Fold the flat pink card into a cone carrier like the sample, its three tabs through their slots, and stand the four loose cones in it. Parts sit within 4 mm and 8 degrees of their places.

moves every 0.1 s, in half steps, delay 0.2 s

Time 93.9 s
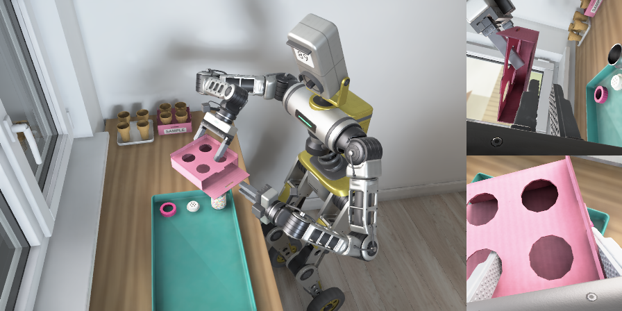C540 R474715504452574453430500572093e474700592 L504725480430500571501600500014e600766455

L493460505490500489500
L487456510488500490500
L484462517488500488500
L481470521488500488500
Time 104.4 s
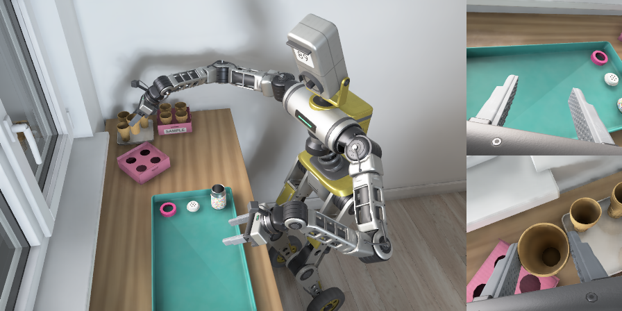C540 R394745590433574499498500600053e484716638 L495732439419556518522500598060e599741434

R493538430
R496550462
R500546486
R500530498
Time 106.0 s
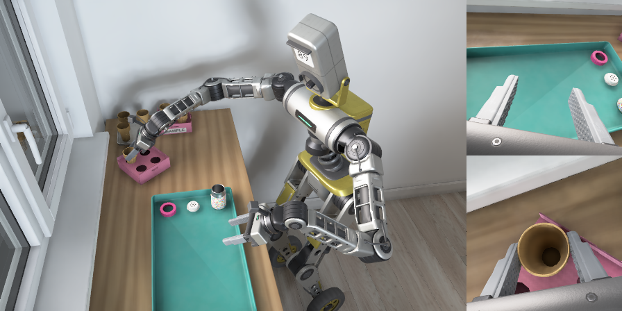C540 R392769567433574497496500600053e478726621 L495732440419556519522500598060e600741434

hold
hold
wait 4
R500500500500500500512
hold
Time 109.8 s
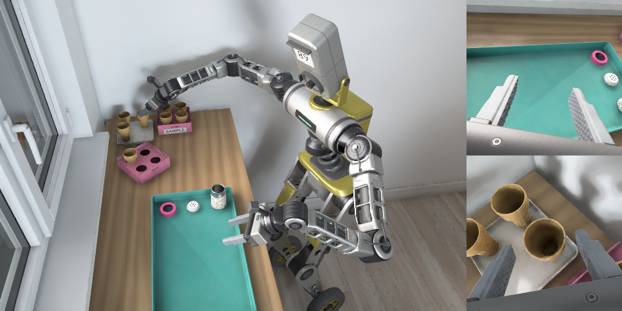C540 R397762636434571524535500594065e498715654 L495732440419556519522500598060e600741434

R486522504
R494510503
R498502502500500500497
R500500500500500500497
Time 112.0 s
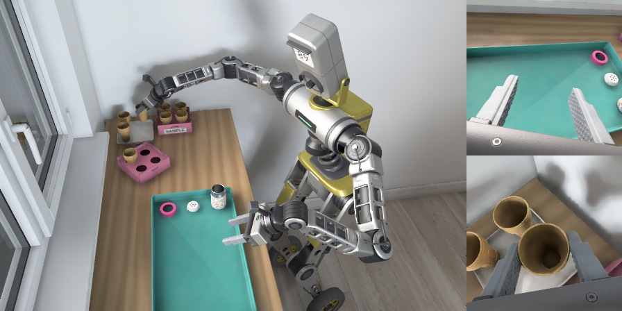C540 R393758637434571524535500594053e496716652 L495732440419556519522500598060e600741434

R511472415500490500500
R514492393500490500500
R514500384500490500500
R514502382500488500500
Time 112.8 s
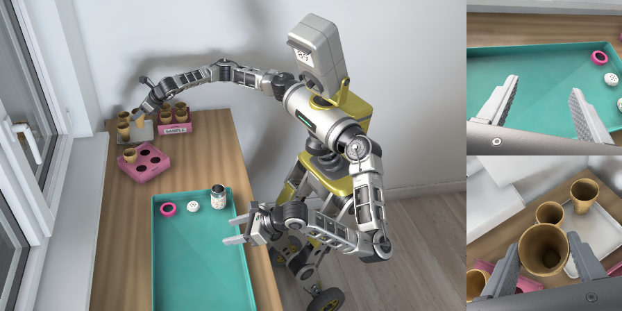C540 R398745598431571515522500598053e486717639 L495732440419556518522500598060e600741434

R516502382500488500500e465502435
R514502384500488500500
R515504388500488500500
R512516407500490500500
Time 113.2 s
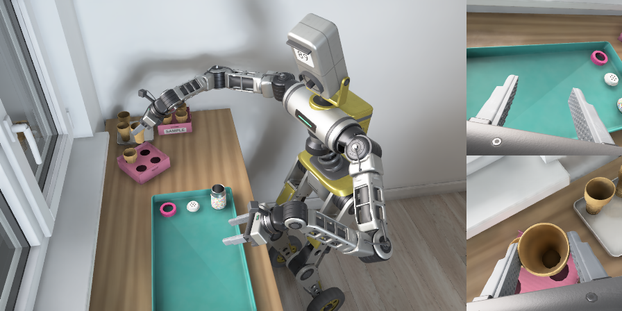C540 R402745576430570510514500599053e480717630 L495732440419556518522500598060e600741434

R508538436
R505550469
R502546490
R500530498
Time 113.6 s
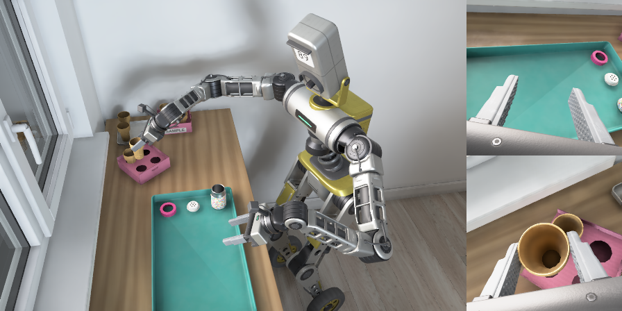C540 R404751556429571505507500600053e476722616 L495732439419556518522500598060e600741434

hold
hold
hold
R500500502
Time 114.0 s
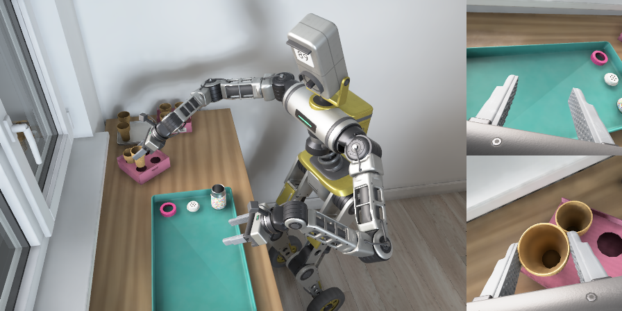C540 R404756555429570505507500600053e476723616 L495732440419556519522500598060e600741434

hold
R500500502
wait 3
R500510502
R502522502
R502540500
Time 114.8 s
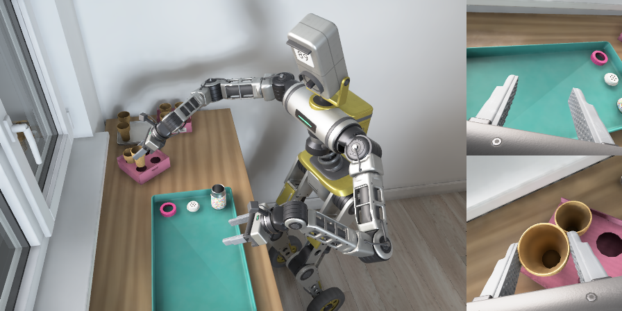C540 R405756555429570505507500600053e476723616 L495732440419556519522500598060e600741434

R500550500
R500550500
R500540500500498500500
R500526500
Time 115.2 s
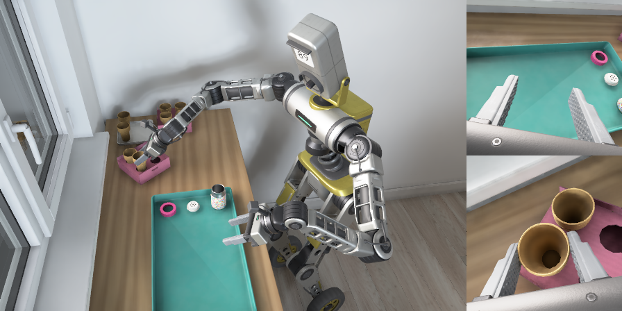C540 R405765556429571505507500600053e477726616 L495732439419556519522500598060e600741434

R500512500
hold
R502502500
hold
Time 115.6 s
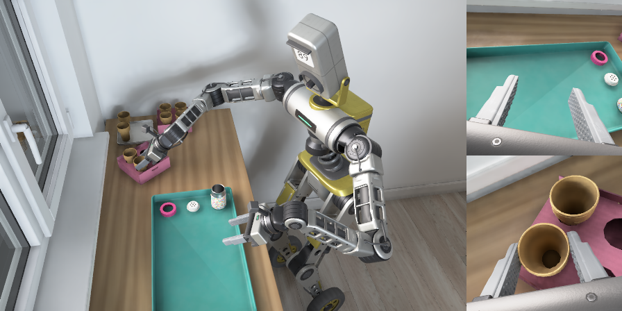C540 R405769556429570505507500600053e478729616 L495732440419556519522500598060e600741434

R500502500
R500502500500500500512
hold
hold
hold
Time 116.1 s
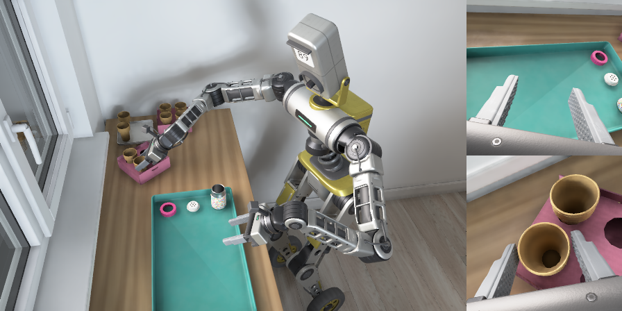C540 R405770556429570505506500600065e478729616 L495732440419556519522500598060e600741434

R500496500
R502486500
R506472499
R510452500
R513436504
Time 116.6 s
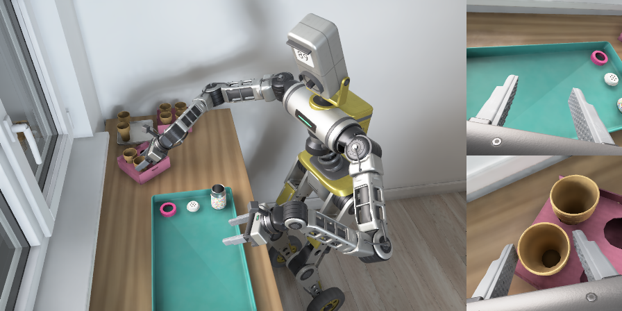C540 R405769556429570505506500600065e478728617 L495732440419556519522500598060e600741434

R500440528
R485458557500498498503e509472547
R471478586500496498500
R463490599500496500500
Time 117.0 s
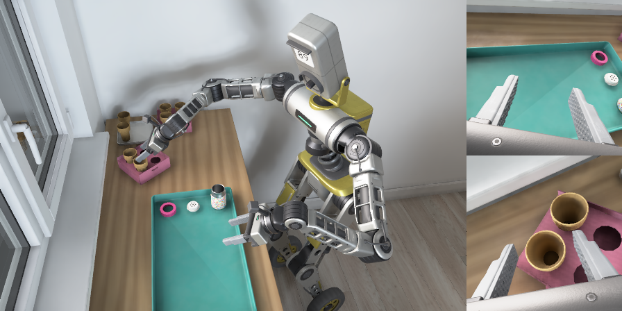C540 R407757558429570505506500600065e478724620 L495732439419556519522500598060e600741434

R460496604500496500500
R458496604500494500500
R458496606500494500500
R458496606500496500503
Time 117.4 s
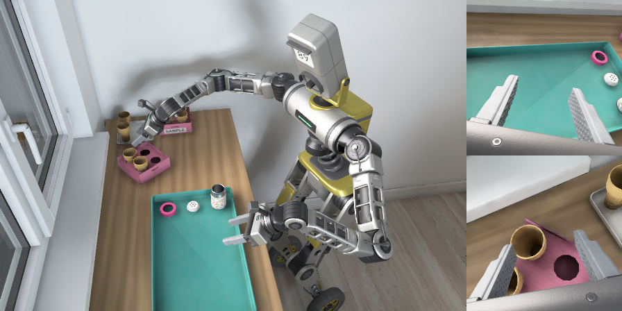C540 R398754580430571502503500600068e484720636 L495732440419556519522500598060e599741434

R460498604500496500500
R461500597500496500500
R464514579500496500500
R468530554
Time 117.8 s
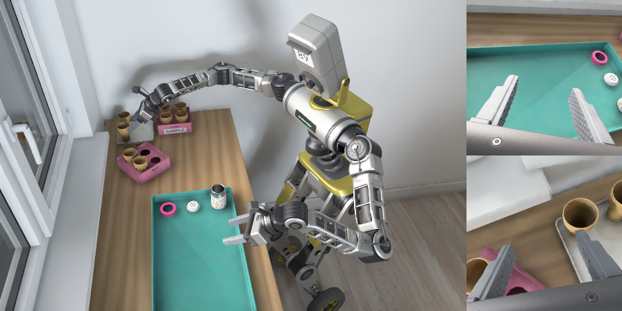C540 R390753600430571500500500600071e487718642 L495732440419556519522500598060e599741434

R476538526
R485534508
R494520501
hold
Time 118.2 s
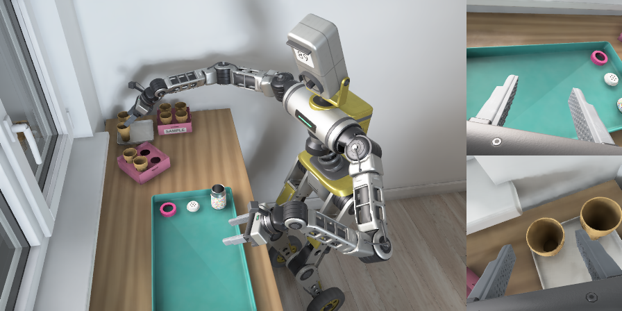C540 R383758613430571498498500600071e488719642 L495732440419556519522500598060e599741434

hold
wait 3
R500498498
hold
R500500498
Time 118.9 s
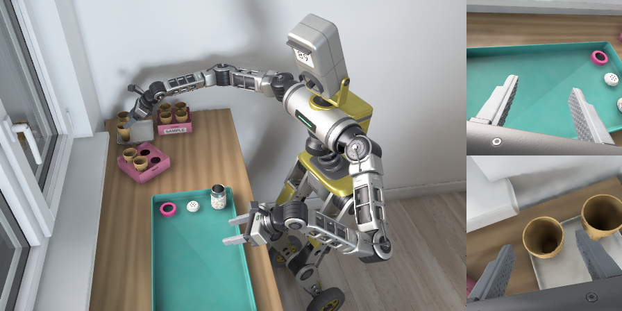C540 R382761613430571499498500600071e487720641 L495732440419556519522500598060e599741434

hold
hold
R496508499
R490516500500500500495
R480528499
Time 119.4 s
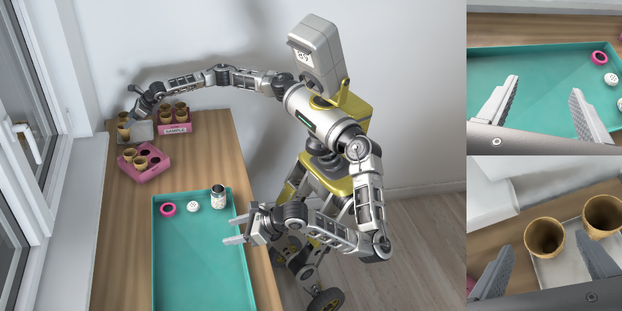C540 R382761612430571499498500600071e487720641 L495732440419556519522500598060e599741434

R474534500500500502495e482506473
R475532498e486504474
R484520501e487506480
R492510501e496504490
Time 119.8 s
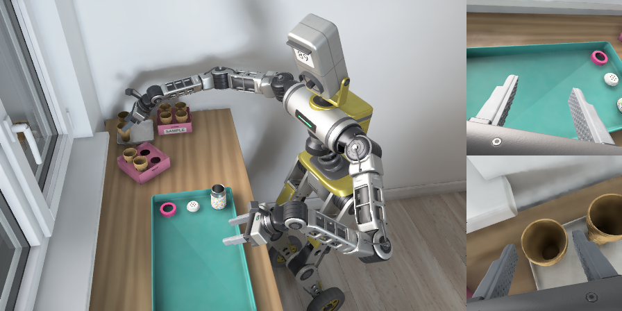C540 R378767612429571499498500600064e484722636 L495732440419556519522500598060e600741434

R498502500e497504496
hold
hold
R500500500500500500497
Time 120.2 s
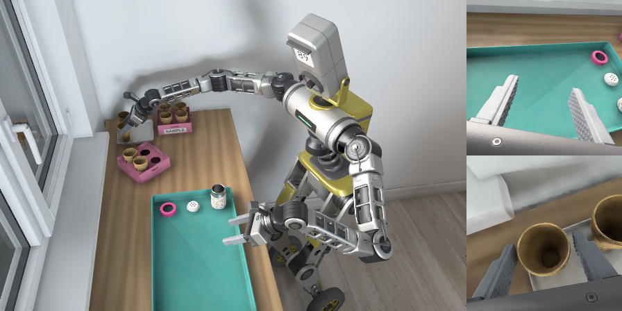C540 R376769612429570499498500600064e483723634 L495732440419556519522500598060e600741434

R500500500500500500496
R500500500500500500497
hold
R500500500500500500497
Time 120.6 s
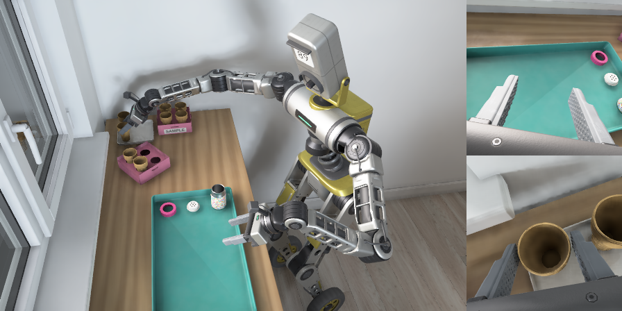C540 R376769612429571499498500600060e484723634 L495732440419556519522500598060e600741434

hold
R500500500500500500497
hold
R500498500
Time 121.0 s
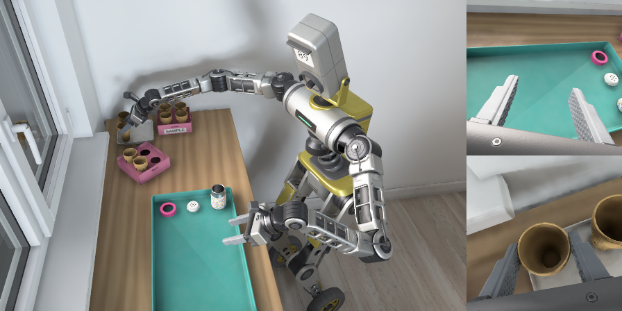C540 R376769612429571499498500600053e484723634 L495732440419556519522500598060e600741434

R500482500
R500460500
R500432500
R502412498
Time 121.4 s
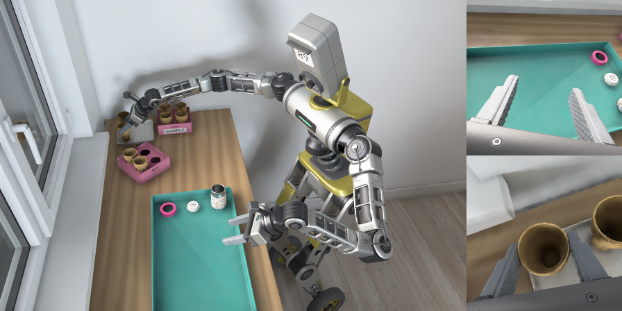C540 R376768612429571499498500600053e484722635 L495732440419556519522500598060e600741434

R508410489500498500500
R521424477
R541454451500496500500
R560482428500492500500
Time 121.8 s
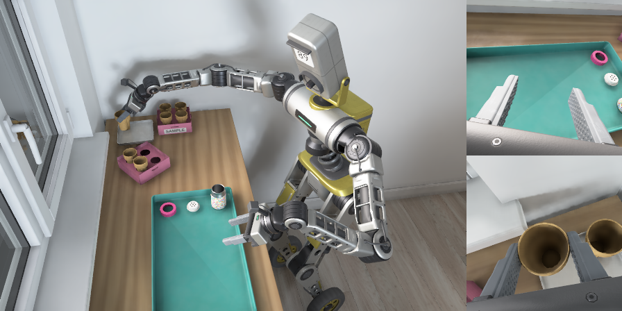C540 R377751611429570498497500600053e484717636 L495732439419556519522500598060e600741434

R572500416500492498500
R574502414500492498500
R574506414500492500500
R569512420500492500500
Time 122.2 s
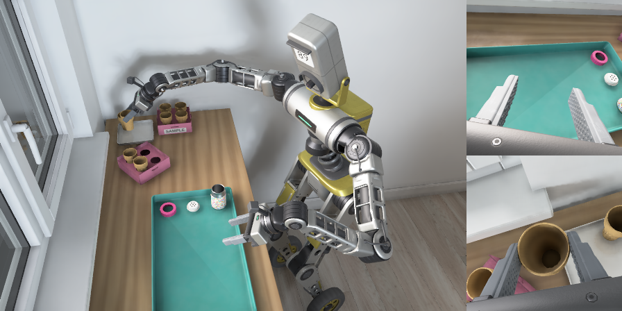C540 R389744598429571495493500600053e486715641 L495732440419556519522500598060e600741434

R550530442500494498500
R529548465e500508498
R512550484e502506502
R503538495
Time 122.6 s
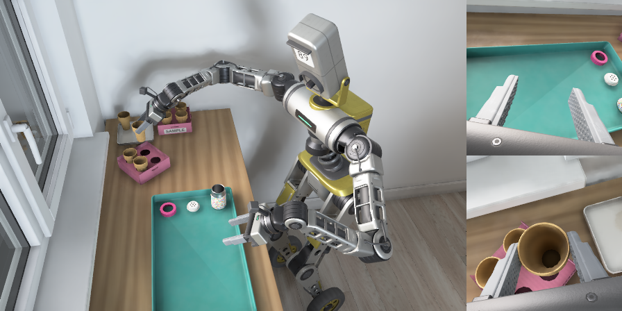C540 R403747582430571492488499599053e487717641 L495732439419556519522500598060e600741434

R502520500
R500508500500498500500
R500500500
hold
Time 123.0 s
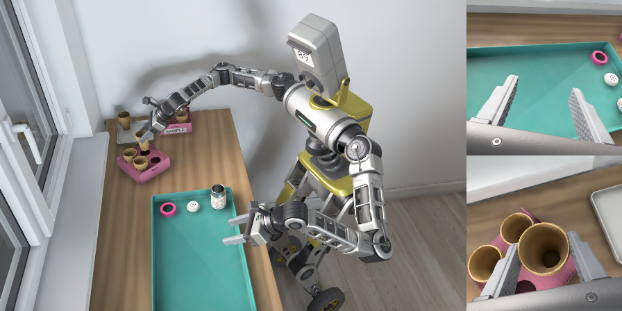C540 R404755580430571491487500599053e487718641 L495732440419556519522500598060e600741434

R500500500
R500510500
R500522500
R500538500
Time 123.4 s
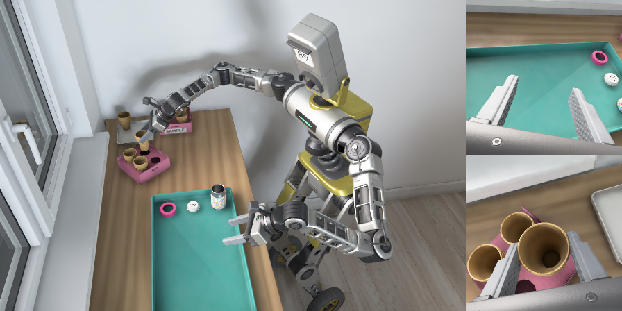C540 R404756580430571491487500599053e487718642 L495732440419556519522500598060e600741434

R500550500
R500550500
R500542500
R500526500
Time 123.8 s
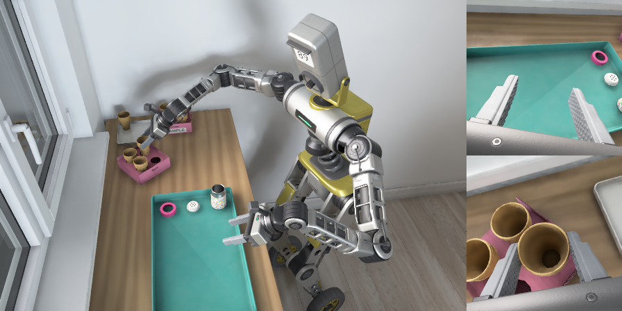C540 R404766580430571491487500599053e488721641 L495732440419556519522500598060e600741434

R500514500
hold
hold
hold
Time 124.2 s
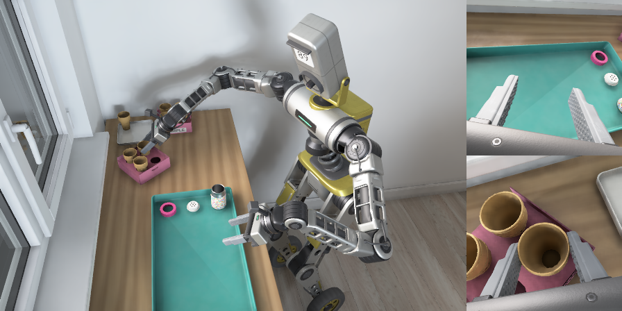C540 R404769580430571491487500599053e488722641 L495732440419556519522500598060e600741434

R500500500500500500512
hold
hold
hold
R502494500
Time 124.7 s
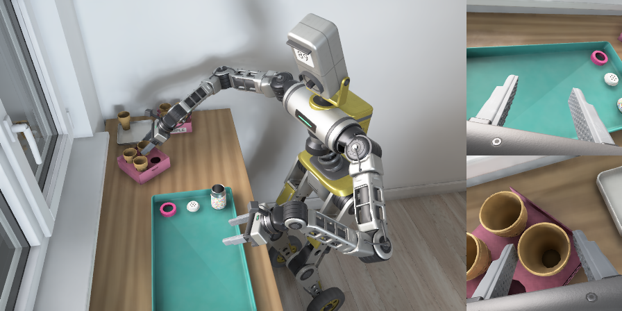C540 R404769580430571491487500599065e488722641 L495732440419556519522500598060e600741434

R504480501
R509458503
R514434502
R505432521500504500500
R483452557500508502500
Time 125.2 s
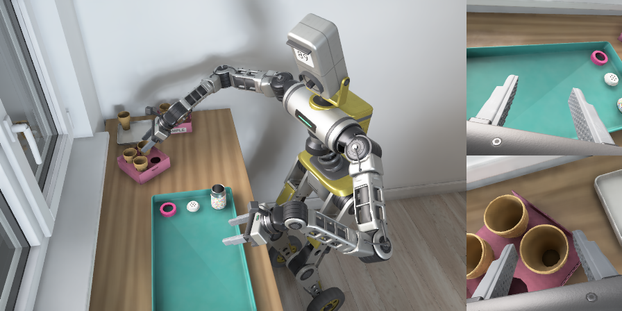C540 R405765580430571491487500599065e488721642 L495732440419556519522500598060e600741434

R461476589500510502503
R450490605498512502500
R444496610499514504500
R445498612501514504500
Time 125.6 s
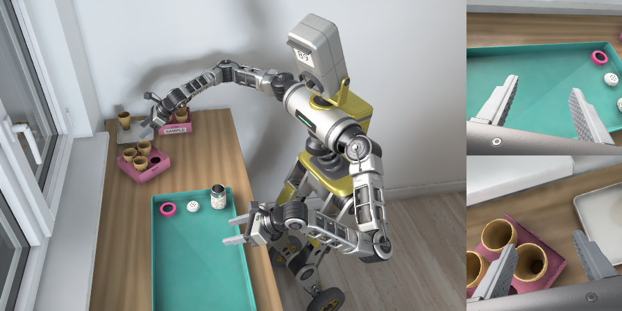C540 R401754594429570495492500600068e492717648 L495732440419556519522500598060e600741434

R445496612501514504503
R445494612501514504500e496490499
R447506601500512502500e493494491
R452520578500510502500e487506482
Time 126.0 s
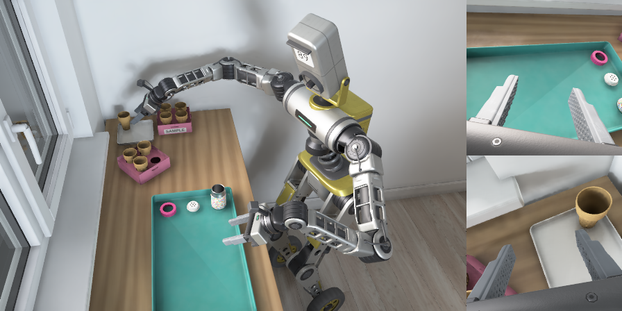C540 R389753618427568502503500600071e493715649 L495732440419556519522500598060e600741434

R465534548500506502500e482518478
R477538520e489518481
R488528504e490508487
R496512499e495502495
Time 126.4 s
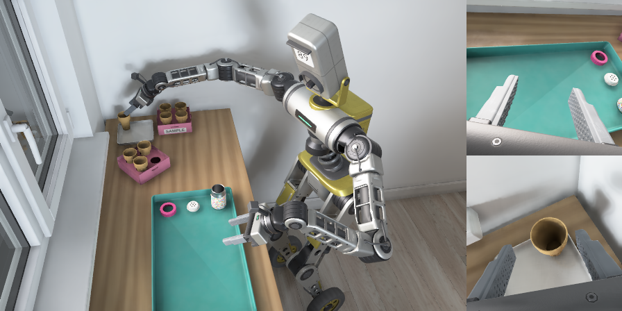C540 R379758632426567506509500600071e490718645 L495732440419556519522500598060e600741434

hold
hold
hold
R494508501
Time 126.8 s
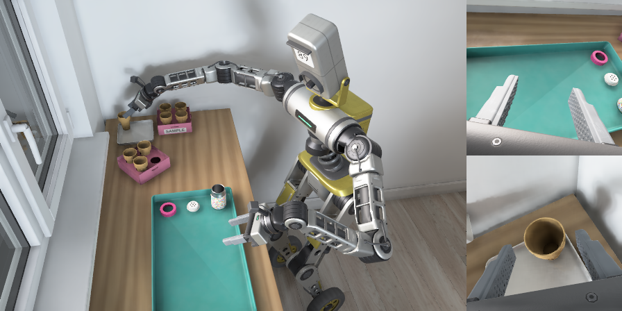C540 R378761633426567506509500600071e489718644 L495732440419556519522500598060e600741434

R488516500500500500495
R478526501
R472534502500500500495
R476530502
R484520501
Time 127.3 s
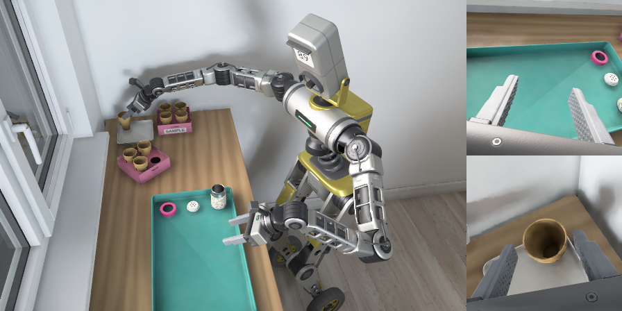C540 R376764633426567506509500600066e487720641 L495732440419556518522500598060e600741434

R492508501
hold
R500500500
hold
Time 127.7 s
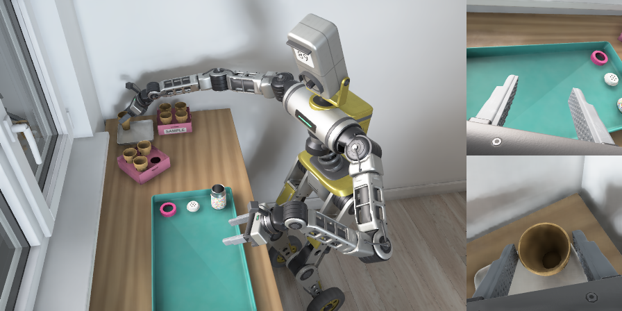C540 R372769633426567506509500600064e484722635 L495732440419556519522500598060e600741434

R500500500500500500497
R500500500500500500496
hold
R500500500500500500497
hold
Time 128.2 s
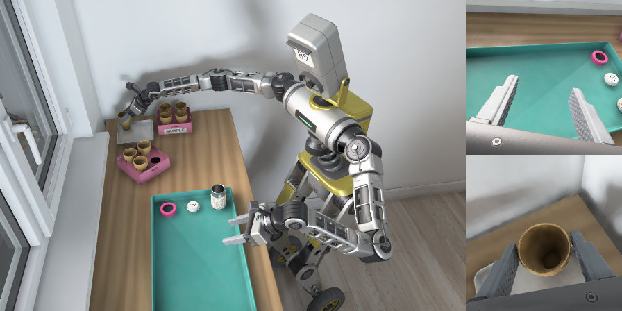C540 R372769633426567506509500600060e484722635 L495732440419556519522500598060e600741434

R500500500500500500497
hold
R500500500500500500497
hold
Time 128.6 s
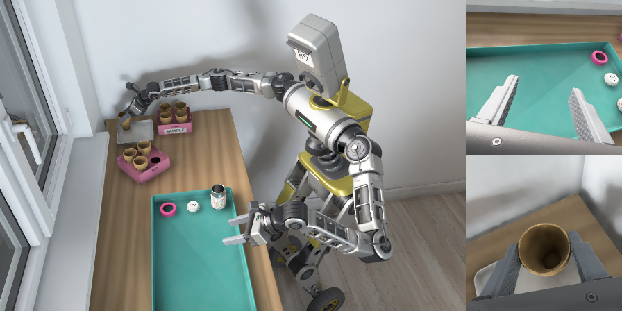C540 R372769633426567506509500600054e484722635 L495732440419556519522500598060e600741434

R500500500500500500497
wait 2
R500498500
R500482500
R500462500
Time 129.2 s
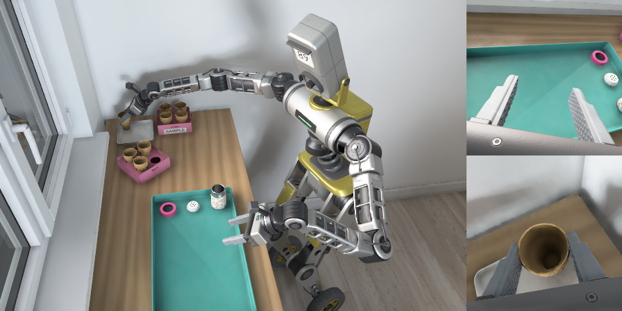C540 R372769633426567506509500600050e484722635 L495732440419556519522500598060e600741434

R500432500
R502412500
R509410491
R518426475
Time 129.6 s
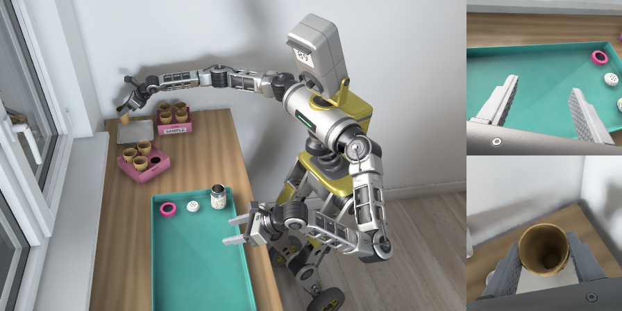C540 R372755633426567506509500600050e484717638 L495732440419556519522500598060e600741434

R534454448500498500500
R551480423500496500500
R561498410500496500500
R562502405500496500500
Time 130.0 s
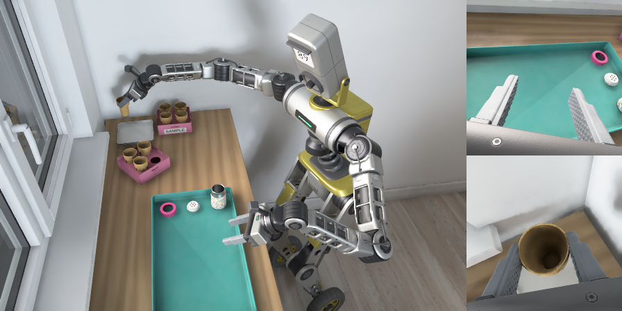C540 R378745625426567506508500600050e487714641 L495732440419556519522500598060e600741434

R564504405500494498500
R564504405500494498500
R564504405500494500500
R564504403
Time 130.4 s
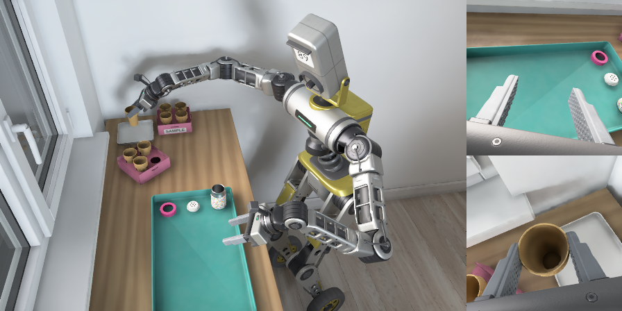C540 R391744605426567503504500600050e490714646 L495732439419556519522500598060e600741434

R562502403500496498500e485498482
R562502405500494498500e480500473
R560502408500494500500
R557510414
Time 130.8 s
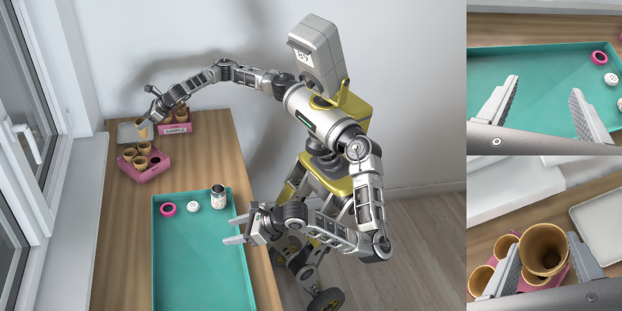C540 R407745582426567501500500600050e487715642 L495732439419556519522500598060e599741434

R543528437500498498500
R525548464500498498500
R510550484
R503538495
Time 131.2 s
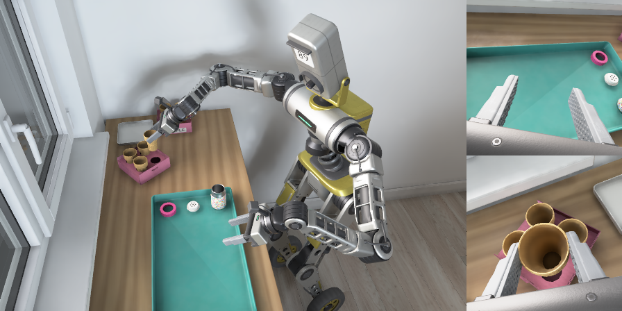C540 R416749569426567499499500600050e484717637 L495732439419556519522500598060e600741434

R500520500
hold
hold
hold
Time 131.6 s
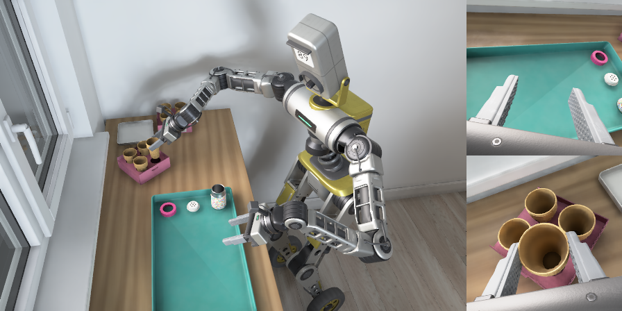C540 R417755568426567499498500600050e484720636 L495732440419556519522500598060e600741434

R500510500
R500522500
R500540500
R500550500
R502550500
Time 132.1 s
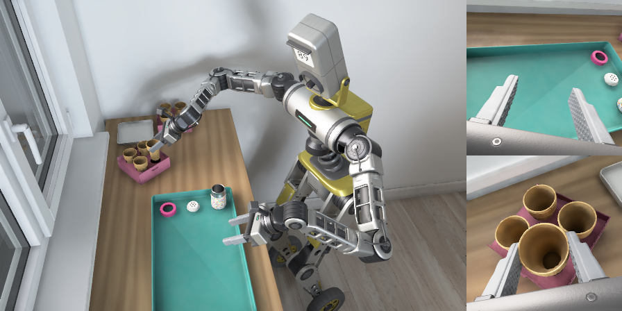C540 R417760568426567499498500600050e484722636 L495732440419556519522500598060e600741434

R502540500
R500526498
R500514500
R500504500
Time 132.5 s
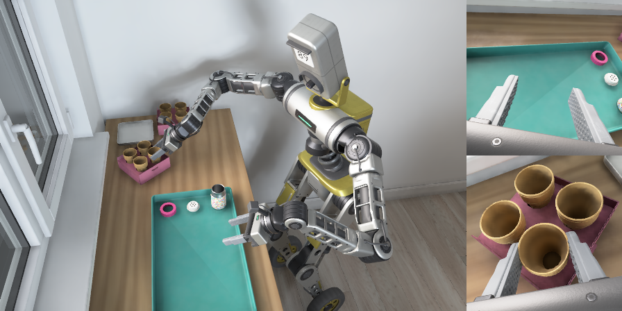C540 R417768568426567499498500600050e484725635 L495732440419556519522500598060e600741434

hold
hold
R500500500500500500514
hold
hold
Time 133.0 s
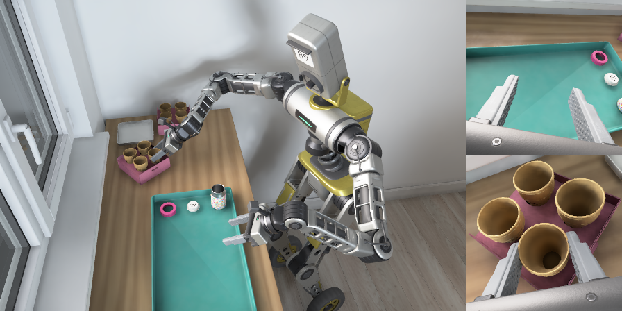C540 R417769568426567499498500600051e485725635 L495732440419556519522500598060e600741434

hold
R500494500
R504482499
R508462501e499480508
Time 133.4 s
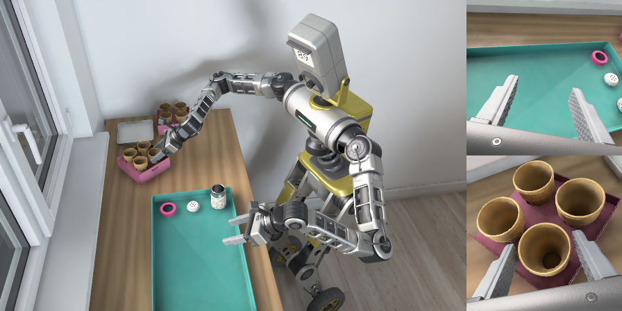C540 R417769568426567499498500600064e485725635 L495732440419556519522500598060e600741434

R514442502
R526428500500500500505
R540420500
R553418500500500500508
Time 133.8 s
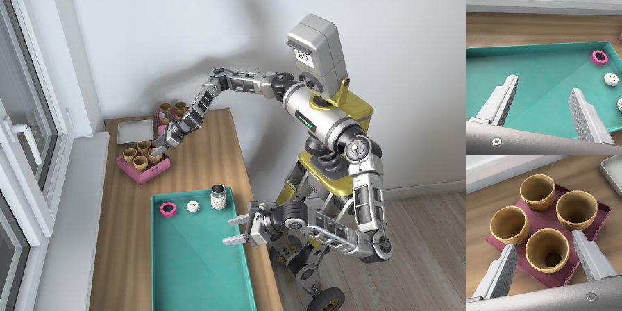C540 R419760568426567499498500600064e484722636 L495732440419556519522500598060e599741434

R561420501
R555434502500500500503
R541454502
R524474500
